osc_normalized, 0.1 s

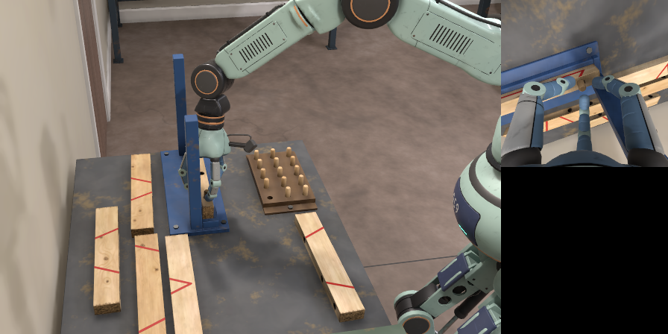R 620 -30 79, 8 21 -97, 57 79 22, 29, tips 0 -24 146, 19 11 146, -19 11 146. Base. Camera 548 1065 876, -2 -83 -56, -100 2 1

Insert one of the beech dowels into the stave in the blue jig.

[0.000, 0.001, 0.050, 0.000, 0.000, 0.000, 0.52, 0.000, 0.000, 0.000, 0.000, 0.000, 0.000, 0.000, 0.000, 0.000, 0.000, 0.000, 0.000]
